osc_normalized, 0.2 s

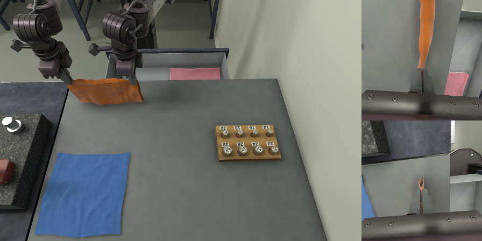R 505 -120 1034, 0 0 -100, -100 -5 0, 2. L 493 103 1035, 0 0 -100, -100 -6 0, 2. Base. Camera 974 288 1626, -49 -2 -87, -5 100 1

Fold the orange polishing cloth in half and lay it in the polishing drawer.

[-0.125, 0.088, -0.007, -0.001, -0.003, 0.014, 0.99, -0.125, 0.086, -0.006, 0.005, 0.008, 0.002, 0.98, 0.000, 0.000, 0.000]
